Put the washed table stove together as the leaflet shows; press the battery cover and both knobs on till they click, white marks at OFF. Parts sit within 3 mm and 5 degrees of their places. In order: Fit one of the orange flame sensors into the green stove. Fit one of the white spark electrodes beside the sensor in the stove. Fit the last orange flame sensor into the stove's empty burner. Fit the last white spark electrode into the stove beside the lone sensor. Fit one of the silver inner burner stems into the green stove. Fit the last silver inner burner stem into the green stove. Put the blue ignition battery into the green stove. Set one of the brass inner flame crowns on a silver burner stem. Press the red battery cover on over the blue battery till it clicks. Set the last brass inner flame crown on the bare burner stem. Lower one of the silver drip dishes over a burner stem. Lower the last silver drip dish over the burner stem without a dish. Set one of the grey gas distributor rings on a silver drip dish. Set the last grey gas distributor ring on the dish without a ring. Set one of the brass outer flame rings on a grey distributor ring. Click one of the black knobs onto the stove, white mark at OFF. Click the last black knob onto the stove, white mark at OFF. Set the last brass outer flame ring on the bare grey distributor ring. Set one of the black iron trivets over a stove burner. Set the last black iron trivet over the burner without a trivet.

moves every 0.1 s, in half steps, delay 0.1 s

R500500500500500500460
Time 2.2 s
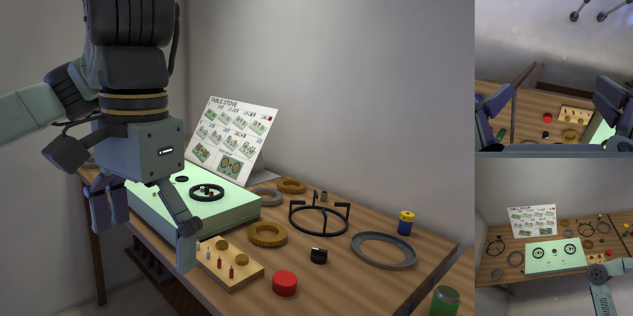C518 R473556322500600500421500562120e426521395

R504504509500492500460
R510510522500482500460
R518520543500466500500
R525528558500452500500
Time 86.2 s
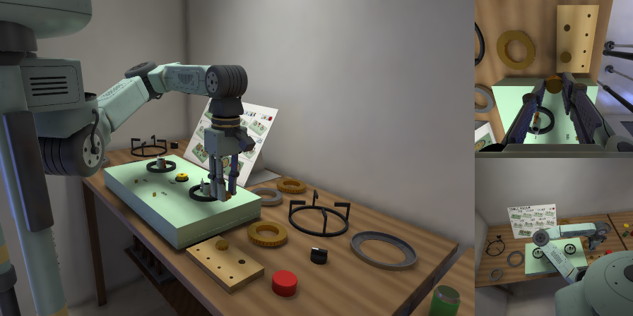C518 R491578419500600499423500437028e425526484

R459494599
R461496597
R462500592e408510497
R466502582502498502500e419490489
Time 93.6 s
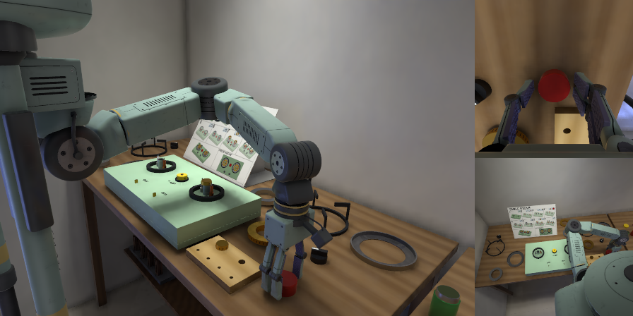C518 R524609375500600500423500436065e482531454

hold
R500500500500500500460
R500500500500500500460
R500500500500500500460
R500500500500500500460
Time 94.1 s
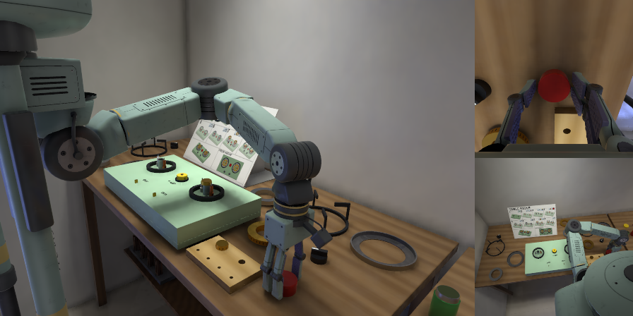C518 R524609375500600500423500436050e482531454

R500500500500500500460
R500500500500500500490
R500500500500500500490
R500500500500500500490
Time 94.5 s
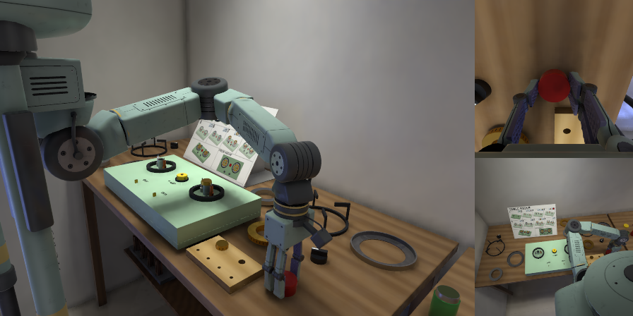C518 R524609375500600500423500436048e482531454

R500490500
R500474500
R498454502
R497436505
R492420512
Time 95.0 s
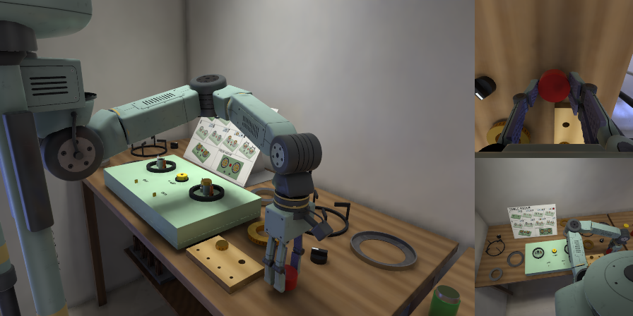C518 R524604375500600500423500436048e481529454

R484408523
R473408542e453466533
R460422560e448500550
R451444576e436514563
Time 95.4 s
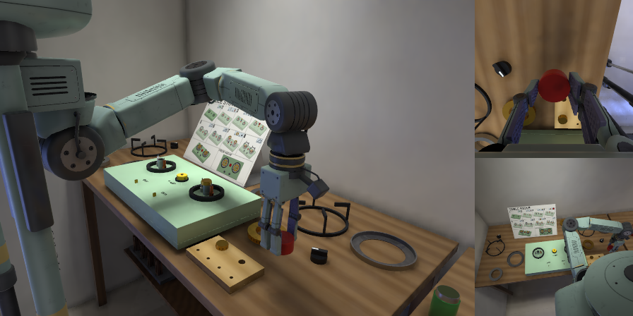C518 R521586380501600500423500436048e474521458

R443464588e421512568
R438484593
R436494595
R438500593e394504552
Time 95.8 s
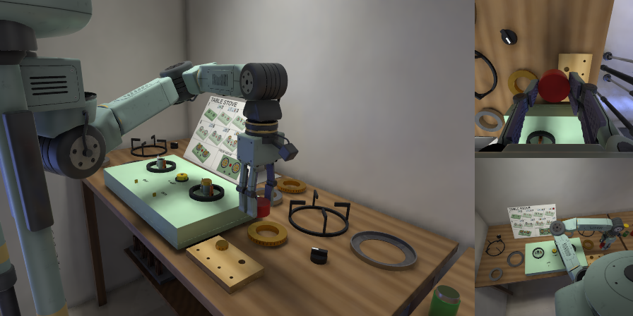C518 R508577400501600500423500436048e452524475

R438502593e386504546
R436502595
R436502595
R438502595
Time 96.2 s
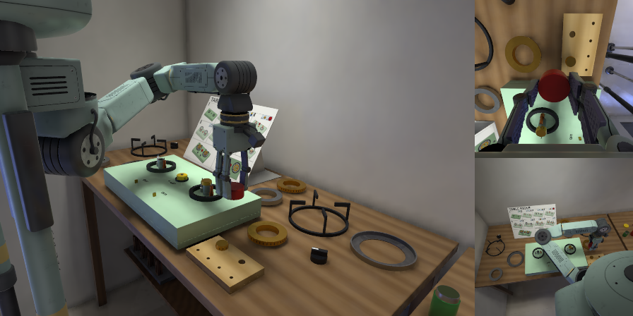C518 R497577417501600499423500436048e434525482

R438502595
R436500595e381518504
R436500595e379510494
R438500593e380490480
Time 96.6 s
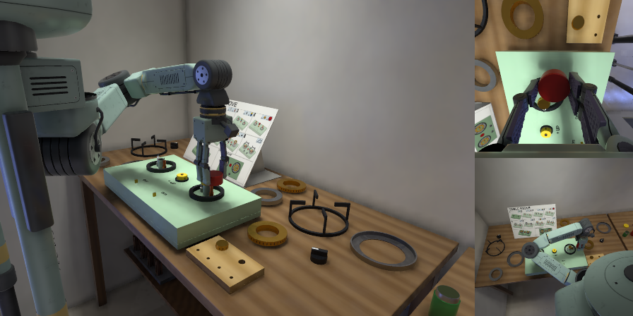C518 R482577439501600499423500436048e402532486

R438502595e385498475
R438502595e398496468
R438502593e406492463
R438504593502500502500e416500465
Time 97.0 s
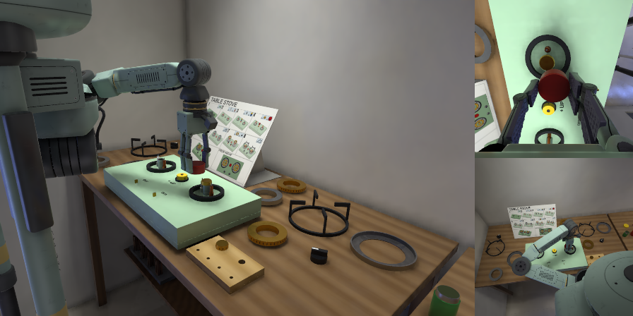C518 R471577456501600499423500436048e385532481

R441510586e431514470
R451516576e445498469
R462522558e458490473
R476520537e475496484
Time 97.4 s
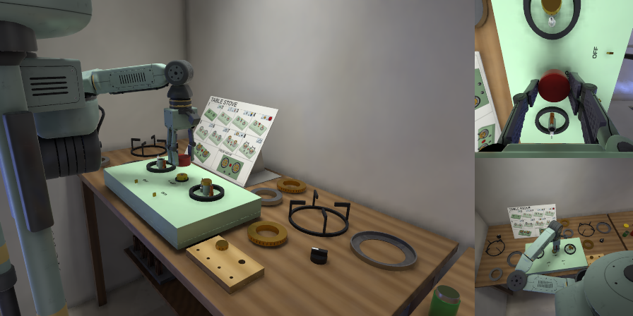C518 R458579474500600499423500436048e369532474

R489516518e489504494
R499510506
hold
hold
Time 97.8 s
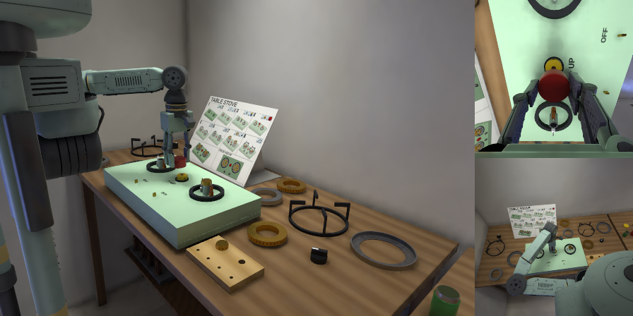C518 R455582479500600500423500436048e366532472

hold
R508508488
R514516479
R515520481
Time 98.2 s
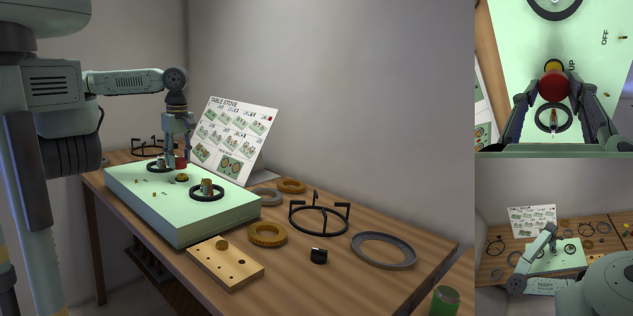C518 R457584477500600500423500436048e367532473

R510520488
R505524495
R502526498
R500522500
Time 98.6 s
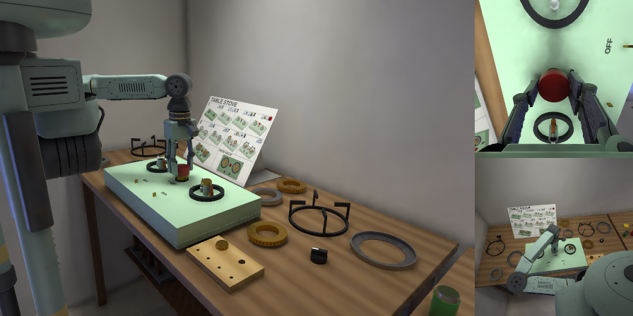C518 R458588476500600500423500436048e368533474

R500516500
R500512500
R500508500
R500508500
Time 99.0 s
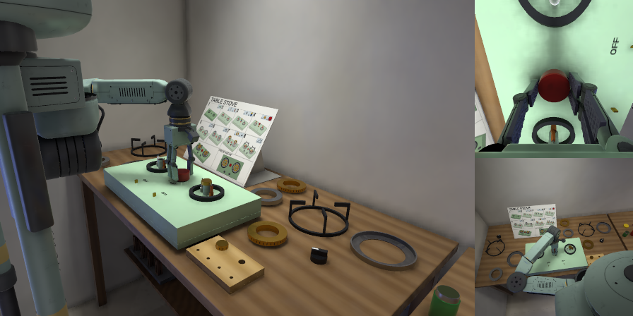C518 R458592475500600500423500436048e368535474

R500506500
R500504500
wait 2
R500508500
R500512500
R500514500
R500518500
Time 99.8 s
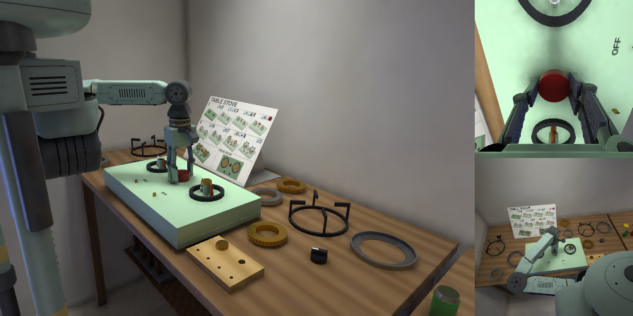C518 R458592475500600500423500436048e368536474

hold
hold
R498512500
R498508500
hold
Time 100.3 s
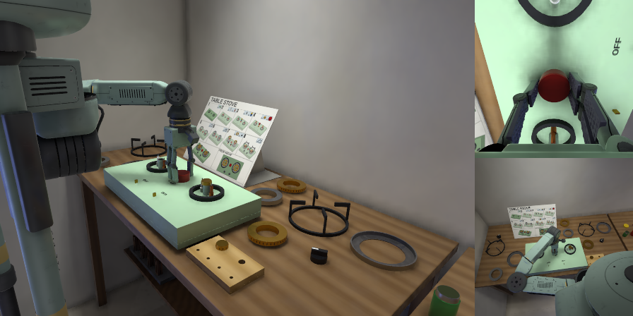C518 R458593475500600500423500436048e368536474

hold
R500504500
hold
R498500500
R498496500
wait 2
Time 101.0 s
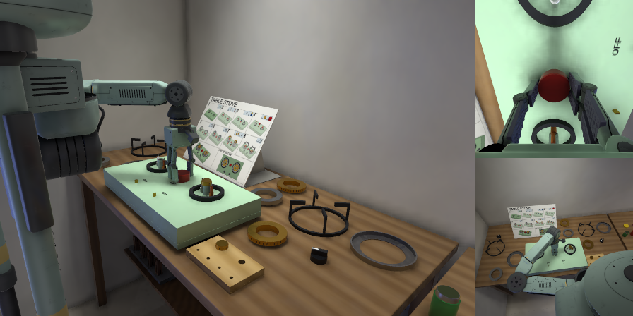C518 R458593475500600500423500436048e368536474

R498496500500500500512
hold
hold
hold
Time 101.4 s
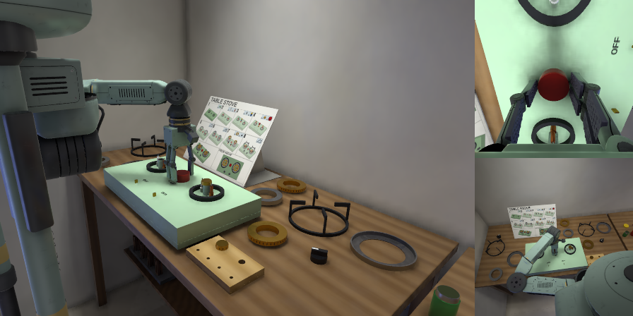C518 R458592476500600500423500436060e367535474

hold
hold
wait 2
R502484500
R502466498
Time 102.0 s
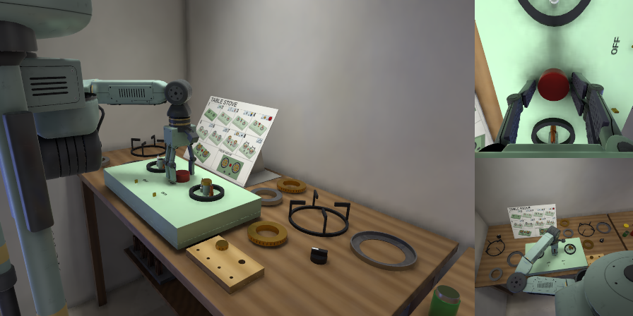C518 R458592475500600500423500436060e367535474

R506450487
R513444471
R528452444
R540466417
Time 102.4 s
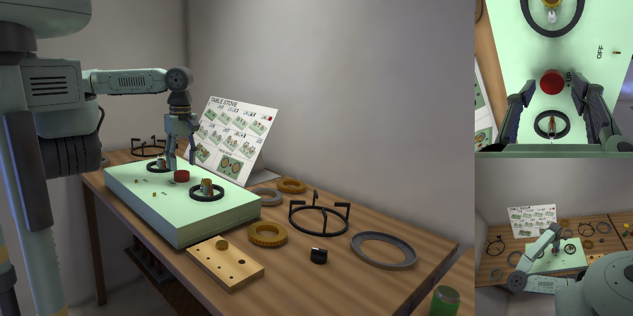C518 R461580470500600500423500436060e371529474

R547484402
R548496399
R548504399
R548506397
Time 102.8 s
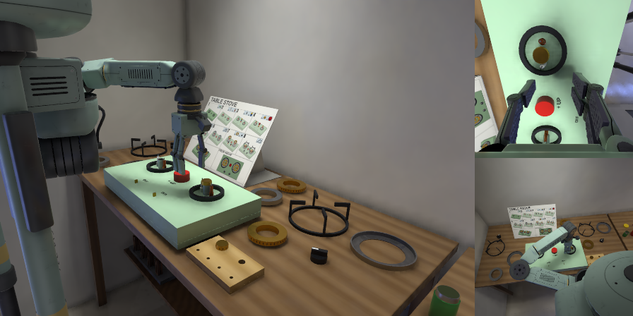C518 R471578449500600501423500436060e385521478

R546506400e600498526
R546506400e610504524
R548508399e622510520
R547512402e624508509
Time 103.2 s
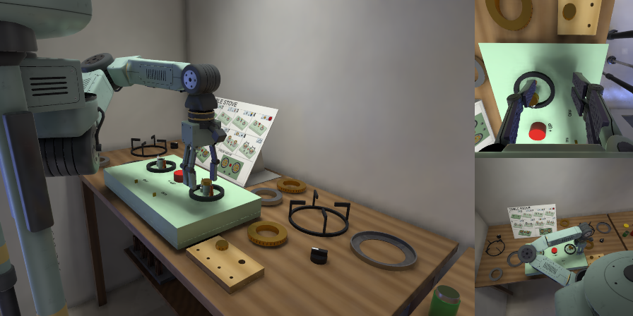C518 R479579431500600501423500436060e402520482

R546522400e626502499
R544532408e622510491
R538548420e616532491
R531562435e594534489
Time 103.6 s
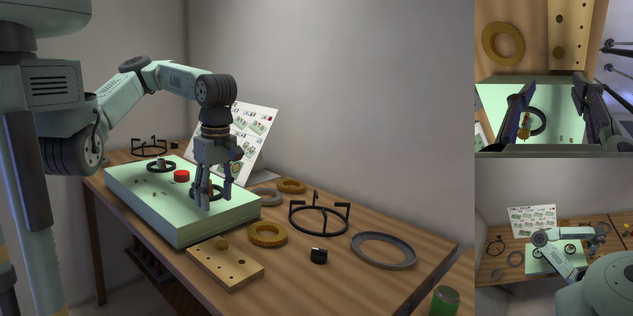C518 R489586409499600501423500436060e435522481

R519564458e560528493
R510554480
R503536493
R502520500
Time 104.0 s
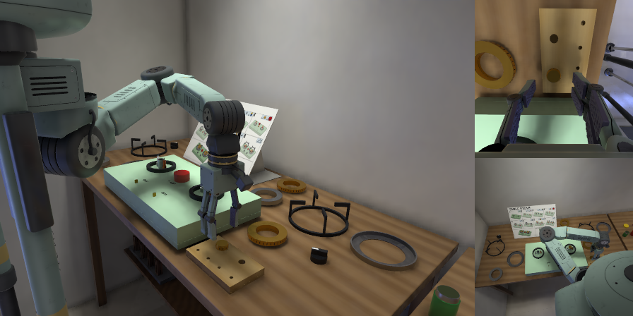C518 R492597403499600501423500436060e445527479

R500508500
hold
hold
hold
R502514500500500500484
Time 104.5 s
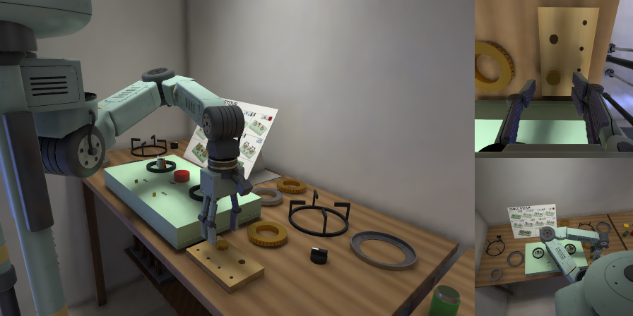C518 R492598403500600500423500436060e445527480

R502526502
R500522500
R500510500
R500512500
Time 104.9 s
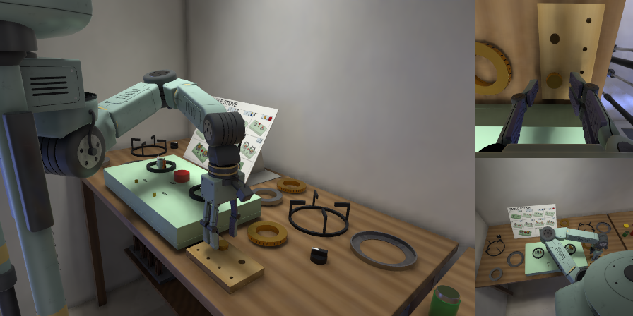C518 R492602403500600500423500436044e446529480

R500520500
R500518500
R500510500
R500504500
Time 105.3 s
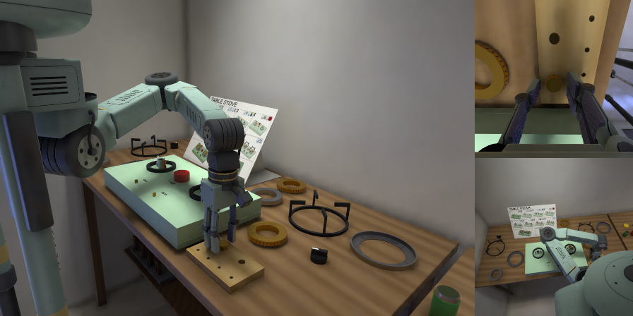C518 R492605403500600500423500436044e446530480

hold
hold
R500500500500500500460
R500500500500500500460
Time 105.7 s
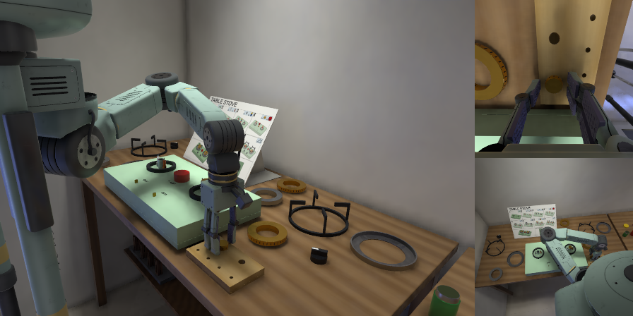C518 R492606403500600500423500436044e446531480

R500500500500500500460
R500500500500500500462
hold
hold
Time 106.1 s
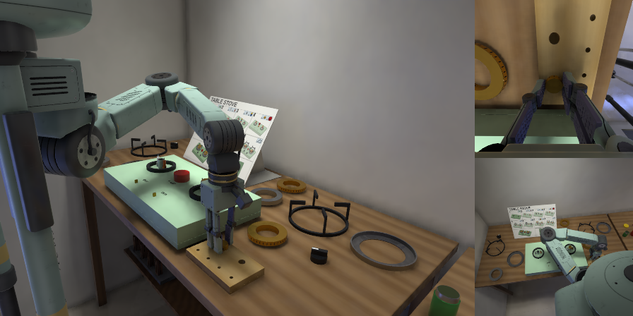C518 R492606403500600500423500436028e446531480

R500498500
R500484500
R500466502
R497446507
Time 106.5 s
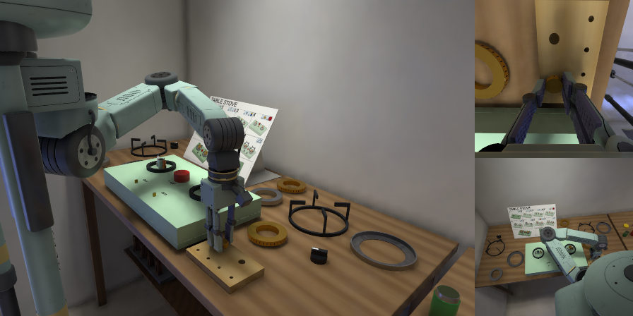C518 R492604403500600500423500436028e446530480

R492432514
R482424532
R471422550
R460436570
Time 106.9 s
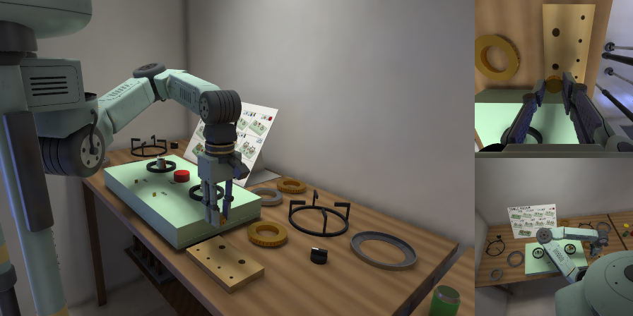C518 R489587410501600500423500436028e434524482

R452454582
R447474589
R446486593
R445494596
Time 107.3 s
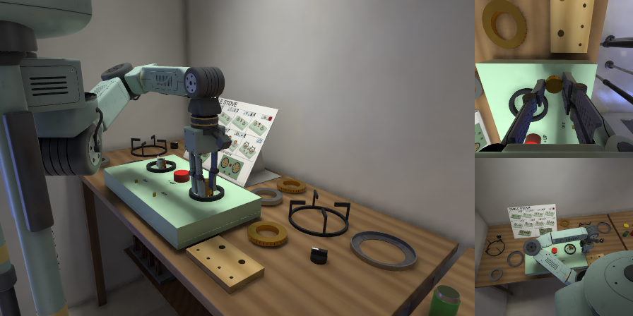C518 R480580425501600500423500436028e415526485

R445496598
R445496598e380514478
R446496593e391504470
R443496596e393492459
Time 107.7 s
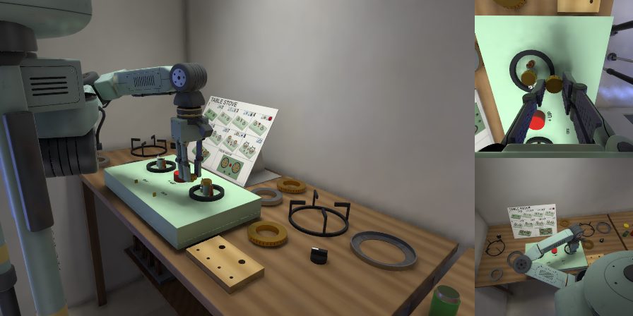C518 R468579445500600500423500436028e390533483

R445496596e404492457
R445496598e419498458
R447496595e428484454
R446496593e441486458
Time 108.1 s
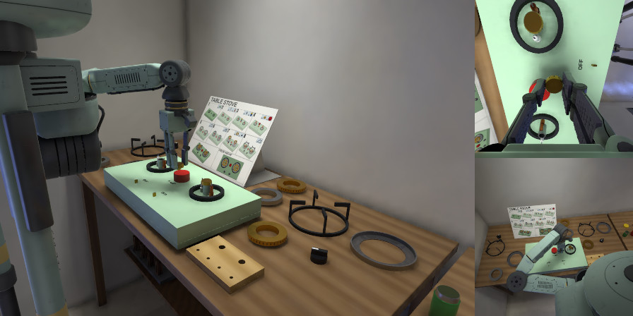C518 R457578465500600499423500436028e370532475

R445494596e453504468
R445496596e462498470
R446498593e470480469
R449498589e480486477
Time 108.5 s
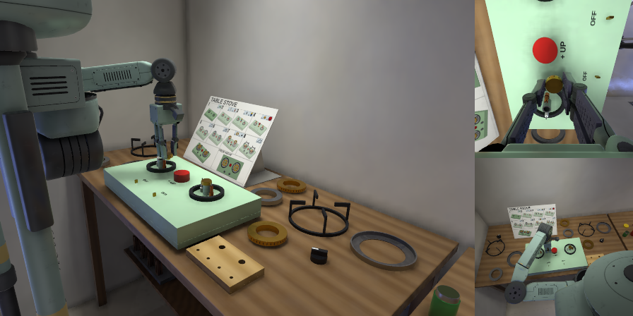C518 R444577487500600499423500436028e357530465

R453502586
R462506570
R471510550
R483508530
